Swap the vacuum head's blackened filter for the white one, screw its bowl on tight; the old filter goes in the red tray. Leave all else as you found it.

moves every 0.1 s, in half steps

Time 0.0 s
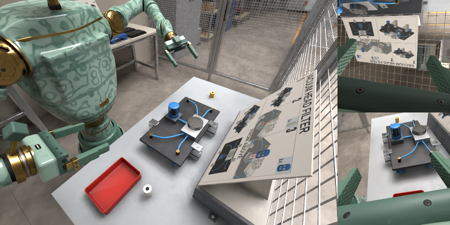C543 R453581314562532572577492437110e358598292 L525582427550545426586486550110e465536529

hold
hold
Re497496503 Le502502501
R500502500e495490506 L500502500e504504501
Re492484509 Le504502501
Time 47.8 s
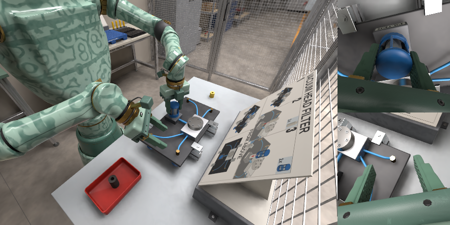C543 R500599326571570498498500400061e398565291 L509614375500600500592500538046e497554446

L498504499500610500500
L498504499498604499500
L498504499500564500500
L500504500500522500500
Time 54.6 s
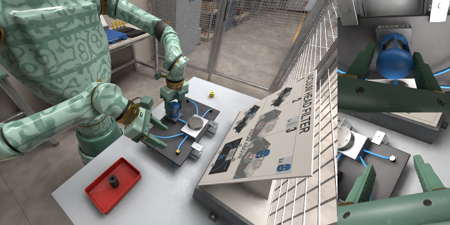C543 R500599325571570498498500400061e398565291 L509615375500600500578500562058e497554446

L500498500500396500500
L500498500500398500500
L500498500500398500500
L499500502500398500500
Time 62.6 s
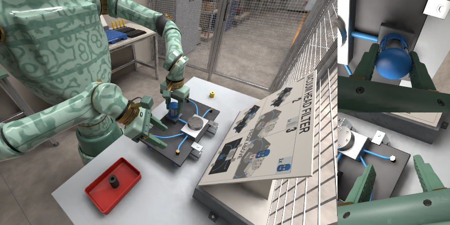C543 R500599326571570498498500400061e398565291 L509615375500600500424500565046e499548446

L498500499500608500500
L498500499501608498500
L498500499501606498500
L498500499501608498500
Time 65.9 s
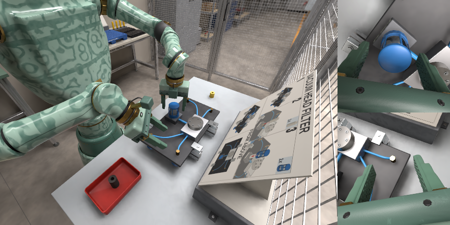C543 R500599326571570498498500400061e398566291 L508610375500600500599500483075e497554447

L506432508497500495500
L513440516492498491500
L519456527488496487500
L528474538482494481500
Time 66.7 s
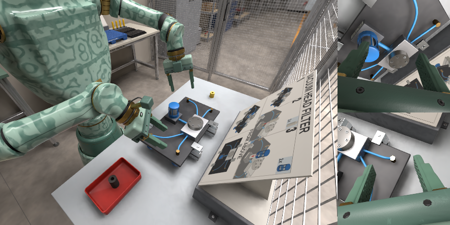C543 R500599326571570498498500400061e398565291 L518595388523595478597475493075e499552473

L535490546476494476500
L530490542477494480500
L524492531482496484500
L516494519488498490500
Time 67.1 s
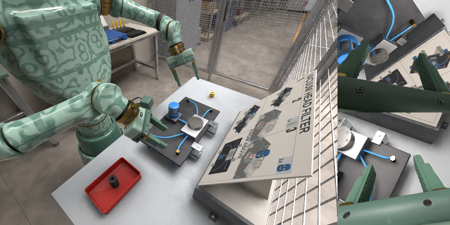C543 R500599326571570498498500400061e398565291 L526592398540584463591458503075e494554489

L506496511494500495500
L502498504
hold
hold
hold
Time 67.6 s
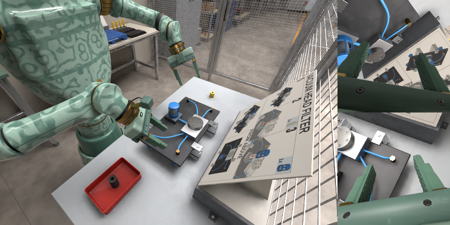C543 R500599326571570498498500400061e398565291 L527592399542582460590456505075e492554492

hold
L500500500
hold
L498500499
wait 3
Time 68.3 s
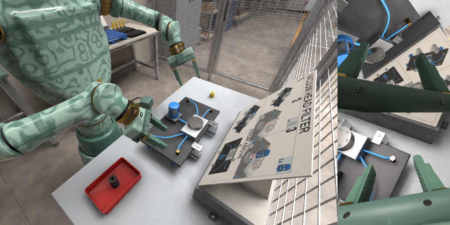C543 R500599326571570498498500400061e398565291 L527592399542582461590457505075e493554492

hold
hold
hold
hold
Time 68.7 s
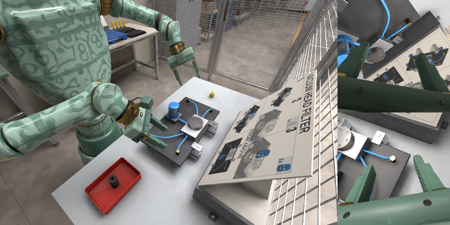C543 R500599326571570498498500400061e398565291 L527592399542582461590457505075e493554492

hold
hold
hold
hold
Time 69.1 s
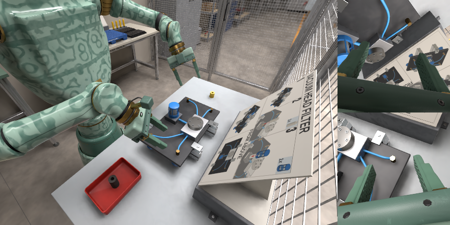C543 R500599326571570498498500400061e398565291 L527592399542582461590457505075e493554492

done
